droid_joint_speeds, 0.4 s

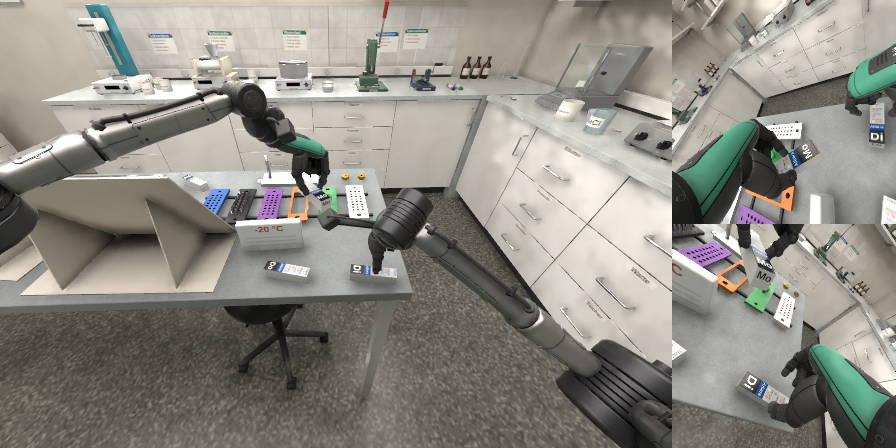R joints 45 26 -48 118 18 -102 57, 474 -63 947, -1 0 -100, 100 -8 -1, 26, tips 15 18 125, 15 75 125, 6 43 75, -10 40 66, -21 39 59. L joints 97 39 -86 83 96 -59 -7, 590 82 1046, -1 -1 -100, -64 77 0, 11, tips 16 -29 124, 16 -65 125, 6 -45 62, -10 -43 56, -22 -42 51. Torso joints 280. Base. Head 3 36. Camera 126 4 1342, 75 4 -66, 5 -100 0

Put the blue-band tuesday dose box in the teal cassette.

[-0.07, 0.00, -0.06, 0.00, -0.08, 0.05, 0.06, 0.73, 0.000, 0.000, 0.000, 0.000, 0.000, 0.000, 0.000, 0.000, 0.000, 0.000, 0.000, 0.000, 0.000, 0.000, 0.000, 0.00, 0.00, 0.00, 0.00, 0.00, 0.00, 0.00, 1.00, 0.000, 0.000, 0.000, 0.000, 0.000, 0.000, 0.000, 0.000, 0.000, 0.000, 0.000, 0.000, 0.000, 0.000, 0.000, 0.000, 0.000, 0.000, 0.000, 0.00, 0.00]
